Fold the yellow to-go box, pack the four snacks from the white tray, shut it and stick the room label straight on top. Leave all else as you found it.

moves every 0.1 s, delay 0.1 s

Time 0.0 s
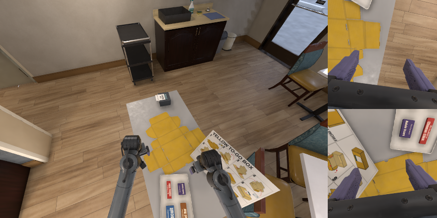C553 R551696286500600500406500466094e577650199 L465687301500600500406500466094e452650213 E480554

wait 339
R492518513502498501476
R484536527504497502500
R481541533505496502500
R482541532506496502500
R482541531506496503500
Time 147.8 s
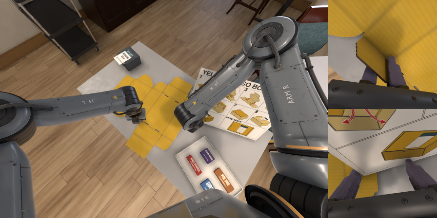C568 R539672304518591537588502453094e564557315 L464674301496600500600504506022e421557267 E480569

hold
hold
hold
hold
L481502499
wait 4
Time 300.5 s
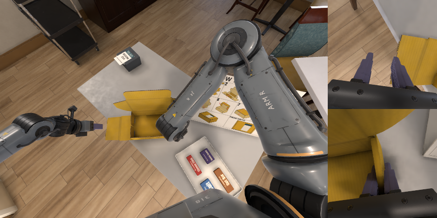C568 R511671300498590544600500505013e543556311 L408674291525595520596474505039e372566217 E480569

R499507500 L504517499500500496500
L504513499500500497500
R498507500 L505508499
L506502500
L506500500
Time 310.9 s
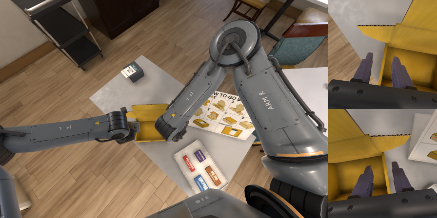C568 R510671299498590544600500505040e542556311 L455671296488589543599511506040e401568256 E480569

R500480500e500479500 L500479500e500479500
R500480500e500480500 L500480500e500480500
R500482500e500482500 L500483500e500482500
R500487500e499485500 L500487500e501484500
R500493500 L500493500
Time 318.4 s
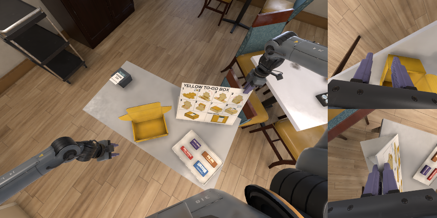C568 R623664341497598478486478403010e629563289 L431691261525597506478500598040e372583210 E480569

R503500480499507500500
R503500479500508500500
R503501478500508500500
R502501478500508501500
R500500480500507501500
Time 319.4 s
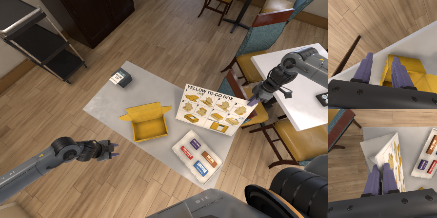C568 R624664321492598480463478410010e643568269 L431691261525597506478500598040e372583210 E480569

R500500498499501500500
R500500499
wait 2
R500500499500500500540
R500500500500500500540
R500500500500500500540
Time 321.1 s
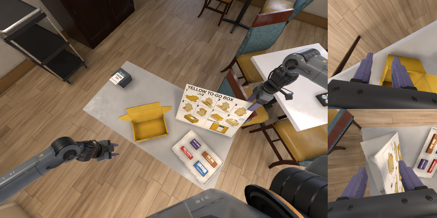C568 R624659321497600494461493408070e646570263 L431691261525597506478500598040e372584209 E480569

R495475481528500488500e521509428
R486490466525499490503e514500429
R479503459518491492500e508493441
R475511460510481494500e503495455
R473519464503472495500e500498470
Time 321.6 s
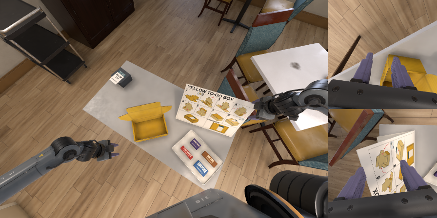C568 R616656304510596528476529407073e653570229 L431690261525597506478500598040e372583210 E480569

R472524466498467496500e500500481
R472526466496465496500e500500488
R472526466496464496500e501500492
R472526465496464496500e499499499
R472526466497464496500e501496506
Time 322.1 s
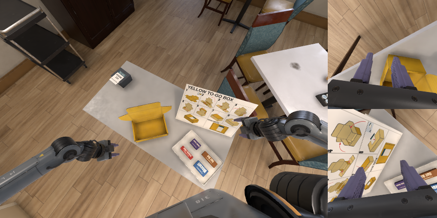C568 R600670285500597525541523412073e652570224 L431691261525597506478500598040e372583210 E480569

R473526466497464496500e502488524
R474525466496464495500e500488542 Le500498502
R474525466496464495500e496496552
R473526466497464496500e491504559
R474526465497464496500e485516560
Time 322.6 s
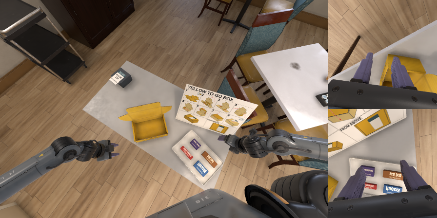C568 R585685266494598517590512457073e651567248 L431691261525597506478500598040e372583210 E480569

R473526465497465496500
R473526465496465496500
R474526466496464495500e477545535
R474525466497464495500e475550524
R473526463496464496500
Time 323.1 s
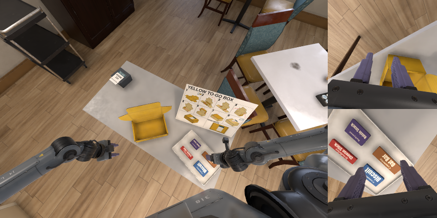C568 R571699247496600506597503523073e639589271 L431691261525597506478500598040e371583210 E480569

R473526465496465496500
R476525467497466495500
R484516478498477497500
R494505492499491499500
hold
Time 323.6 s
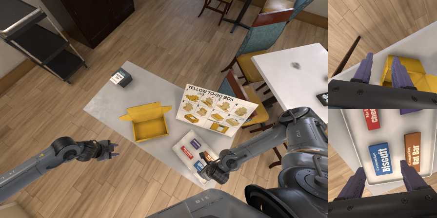C568 R560709234500600500575500566073e623609279 L430691261525597506478500598040e372583210 E480569

R501500500
hold
R500501500
R499517500
R498537498
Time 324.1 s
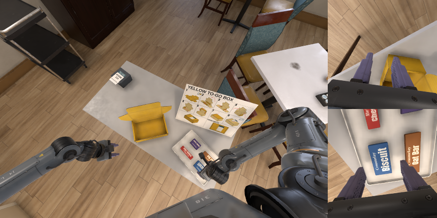C568 R560712234500600500576500566073e621610279 L431691261525597506478500598040e371583210 E480569

R498537498
R499525499500500500472
R501512501
R500504500
hold
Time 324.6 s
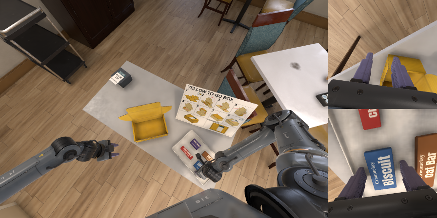C568 R560724233500600500576500566050e616616279 L431691261525597506478500598040e372583210 E480569

hold
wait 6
R501499500
hold
hold
hold
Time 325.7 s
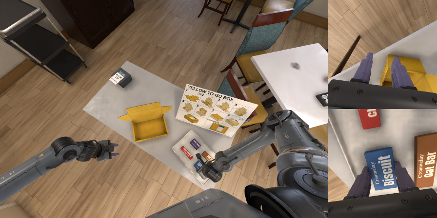C568 R560724233500600500576500565049e617616279 L431691261525597506478500598040e372583210 E480569

R499475500
R498451501499501500500e518478502
R495451505499502500500e514483501
R489462509500503500500e503496501
R486470511500506500500e488506506
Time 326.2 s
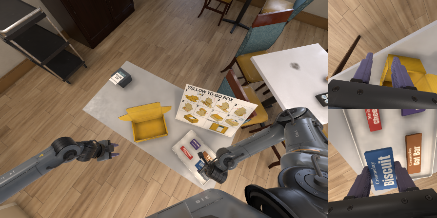C568 R557705235499600500577501563049e622610280 L431691261525597506478500598040e371583210 E480569

R483480515500514499500e474515513
R479489520500521499500e468518514
R474494524500526499500e463515517
R466498530500531499500e453506527
R458500535500534499500e446495536
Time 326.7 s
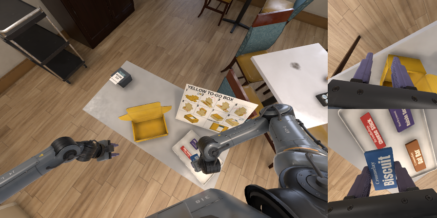C568 R544698247499600499596501527049e605615289 L431691261525597506478500598040e371583210 E480569

R455500537500535499500e444484538
R457500537500535499500e448476534
R457500537500535500500e454475527
R456500537500535500500e462482518
R456500537500534500500e469493508
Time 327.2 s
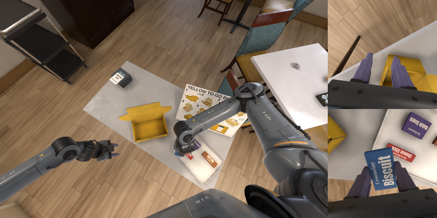C568 R520698267501600500592499462049e578605305 L431691261525597506478500598040e372583210 E480569

R456500536500534500500e470494505
R456500536501535501500e468491506
R455500537501535501500e468494503 L500500500
R456500537500534500500
R456501534500532500500
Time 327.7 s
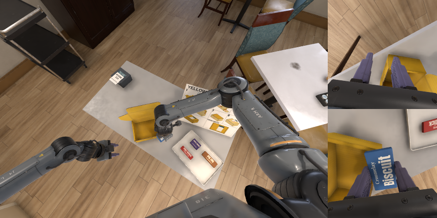C568 R493698290500600499544499410049e561602307 L431690261525597506478500598040e372583210 E480569

R453504528501527500500
R449508520501519500500
R445512511
R452512505501502501500
R474506502
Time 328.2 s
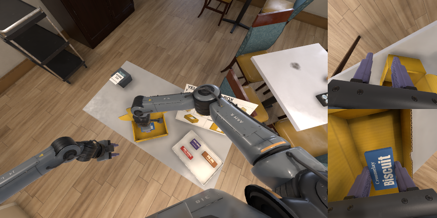C568 R468703297500600500521500402049e536605299 L430690261525597506478500598040e372583210 E480569

hold
R502500501500499500500
hold
hold
hold
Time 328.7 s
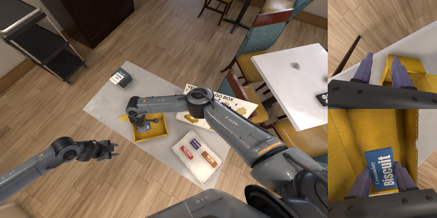C568 R467703298500600500522500402049e534605298 L431690261525597506478500598040e372583210 E480569

R500518500
R500535500
R501541498
R500537500
R500528501
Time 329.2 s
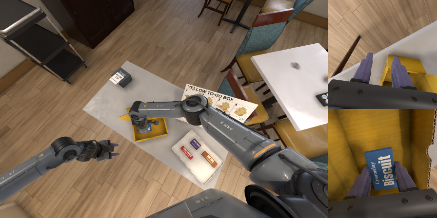C568 R467720298500600499522499402049e529612291 L431690261525597506478500598040e371583210 E480569

R500517500501500501514
R500508500
R500502501500500500500
hold
hold
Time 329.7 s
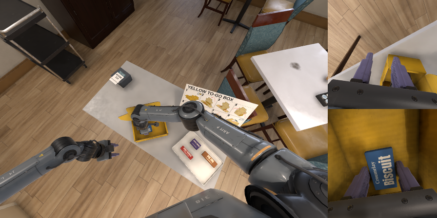C568 R467724298500600500522500402063e528614288 L431690261525597506478500598040e372583210 E480569

hold
R501496500
R500473500e508486516
R501450500500499500506e515475527
R508445499500495500500
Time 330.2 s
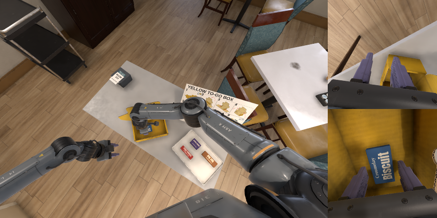C568 R467713298499600500523500403063e532609295 L431691261525597506478500598040e372583210 E480569

R520454495500488499500
R535475490500477499500
R547495487499468499500
R555505484499464499500
R556506484499463500500
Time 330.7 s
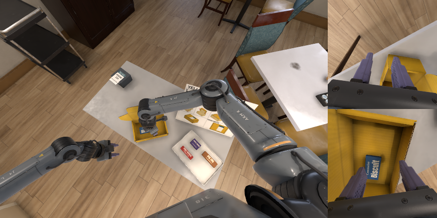C568 R487702292500600500564500423069e552602306 L431691261525597506478500598040e371583210 E480569

R556506484499463500500
R555506484500464500500e541489508
R555506484500464500500
R555506485500463500500
R555507485500463499500
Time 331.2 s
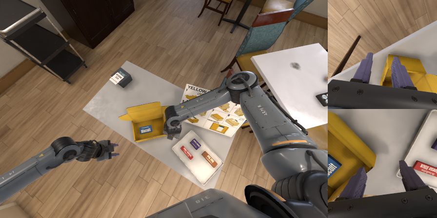C568 R517705283500600500598500483069e576597309 L431690261525597506478500598040e371583210 E480569

R554506485500463499500
R554506485499463500500e547494491
R555506484499464500500e557499483
R555506483500464500500e564504472
R551506485500465500500e558499472
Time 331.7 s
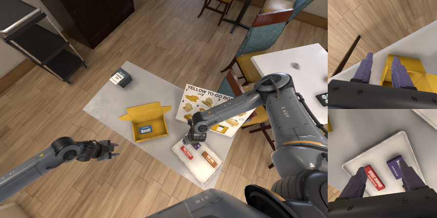C568 R547708274500600500587500550069e604595302 L431691261525597506478500598040e372583210 E480569

R532504492500478500500
R510501498
hold
hold
hold
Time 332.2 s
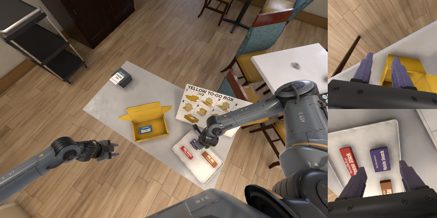C568 R556709272500600500576500566069e612594297 L431690261525597506478500598040e371583210 E480569

hold
R499521499e499517493
R499541497e493528491
R499537496
R499522500500500500472
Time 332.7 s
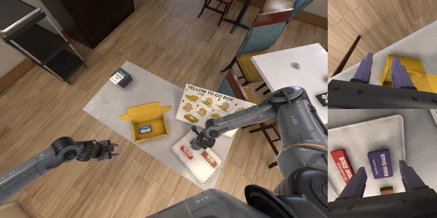C568 R555722271500600500576500565069e610602295 L431691261525597506478500598040e372583210 E480569

R501510502
hold
R500500500
R500500500
hold
hold
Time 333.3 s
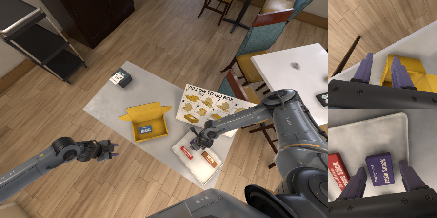C568 R555724271500600500576500565069e609604295 L431691261525597506478500598040e372583210 E480569

hold
hold
hold
hold
R500500500500500500495
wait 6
R500474500
R498449501
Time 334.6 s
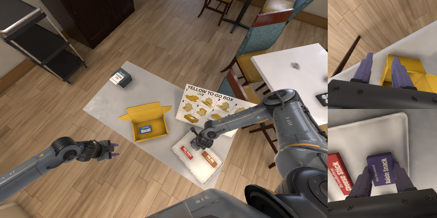C568 R555723271501600500576500565045e611601295 L431691261525597506478500598040e372583210 E480569

R493446506500502500500
R484455509500507500500
R480470511500518500500e487490512
R480484512500529499500
R479493513500534499500
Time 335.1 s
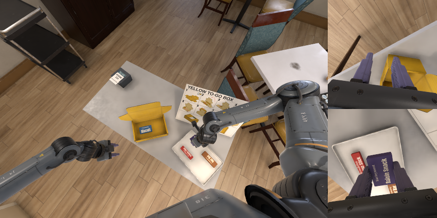C568 R548700275500600500587500549045e609593299 L431691261525597506478500598040e372583210 E480569

R476496514500535500500
R474498516500535500500
R472500517500534500500
R471500517500534500500
R471500517500535500500e474506508
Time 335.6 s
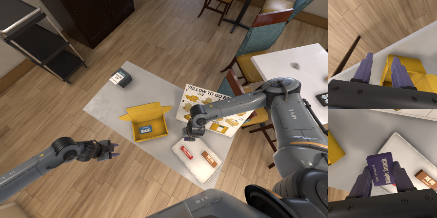C568 R534698284500600500599500485045e598598303 L431691261525597506478500598040e372583210 E480569

R471500517500535500500
R471500518501534500500
R471500518501534500500
R471501517500535500500
R471501516500535500500
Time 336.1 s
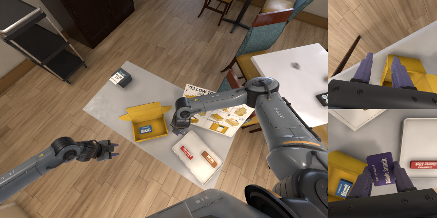C568 R519698294500600500569500428045e584602306 L431690261525597506478500598040e372583210 E480569

R470501516500533500500
R466503515500528500500
R460506512501522500500
R452510508501512500500e453506497
R449513505e449505494
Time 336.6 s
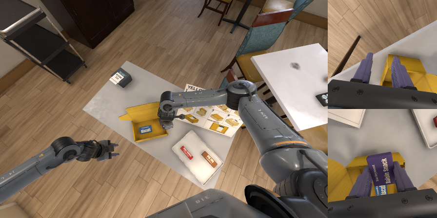C568 R499701301501600500523500403045e564606305 L431690261525597506478500598040e371583210 E480569

R467508503e467502495
R489503500
hold
R501500500500500501500
hold
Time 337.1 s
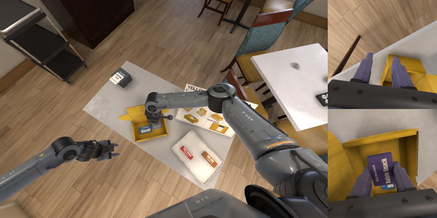C568 R488704302500600500523500403045e556607304 L431691261525597506478500598040e371583210 E480569

hold
R501517500
R501534500
R500540499
R500538500
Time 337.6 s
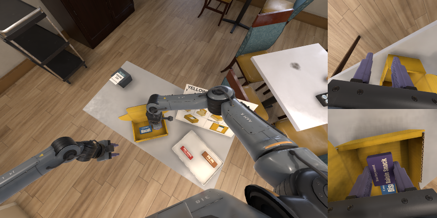C568 R488715302500600500522500403045e553612300 L431691261525597506478500598040e372583210 E480569

R500528500
R500517500500501500514
R500508501
hold
hold
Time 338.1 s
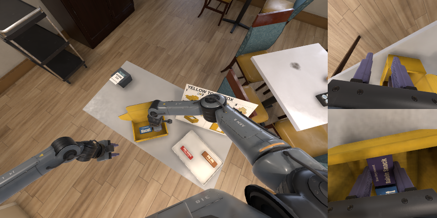C568 R488724302500600500522500402049e551616297 L431691261525597506478500598040e372583210 E480569

hold
hold
R500496500
R500475500
R501453500500499500500
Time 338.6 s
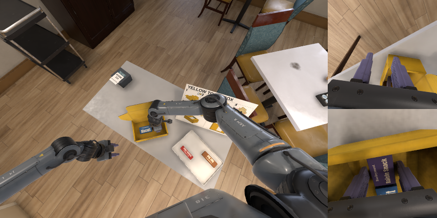C568 R488722302500600500522500402059e552614299 L431691261525597506478500598040e372583210 E480569

R505446498500497500500e516476518
R512452492500493500500
R526472483500483500500
R541492475500472499500
R549503470499467499500
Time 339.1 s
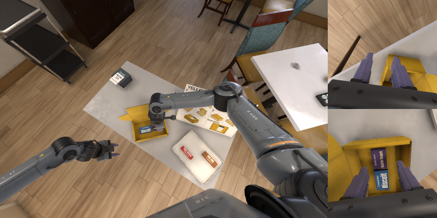C568 R496701297499600501540501408059e567606306 L431691261525597506478500598040e372583210 E480569

R549505469499467500500
R549506470500467500500
R550506469500468500500e538494497
R549505469499468499500
R549505470499467499500
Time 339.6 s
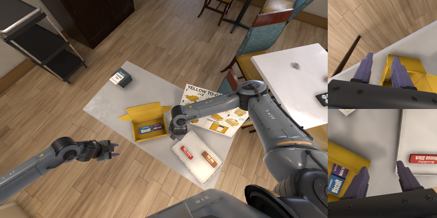C568 R523703280500600500586500450059e588603304 L431690261525597506478500598040e371583210 E480569

R549506470500467500500
R550506470500467500500
R550505470500467500500
R548505470499468500500e542487482
R548505470499468500500e541485479
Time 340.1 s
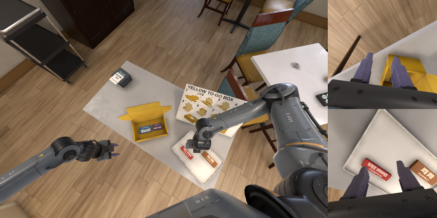C568 R550706264500600500599500510059e611598296 L431690261525597506478500598040e372583210 E480569

R547505472500468500500e541484477
R546505472500469500500
R544505473500470501500
R531503481500478501500
R513501493
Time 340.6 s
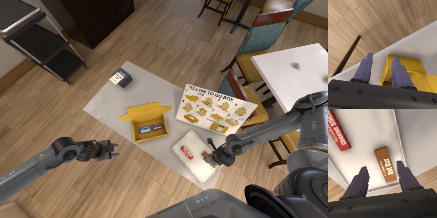C568 R575709248501600500578500562059e630591283 L431691261525597506478500598040e371583210 E480569

hold
hold
R498522500500499500500e492517501
R497541500e487532498
R496537498e491528494
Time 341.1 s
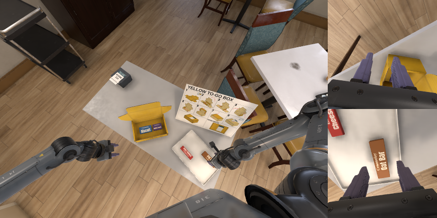C568 R576716248500600500575500566059e628598282 L431691261525597506478500598040e371583210 E480569

R499522499500500500472e497516493
R501510501e499507496
Re500502499
hold
hold
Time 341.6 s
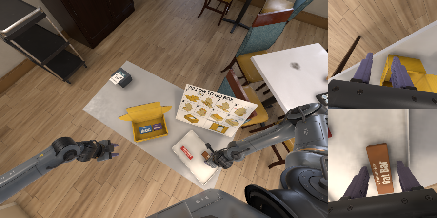C568 R576724247500600500575500566059e627602280 L431691261525597506478500598040e372583210 E480569

hold
hold
hold
hold
R500500500500500500495
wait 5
R500474500e518484489
R498449501
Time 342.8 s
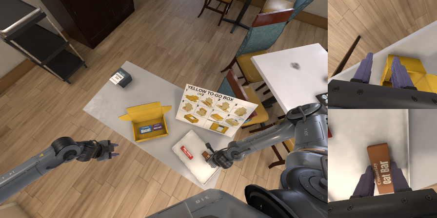C568 R576723247500600500575500566035e630599278 L431691261525597506478500598040e372583210 E480569

R493445506500503500500
R481453512500507500500
R473469516500517500500e486498519
R470484519500526499500
R464494523500531499500
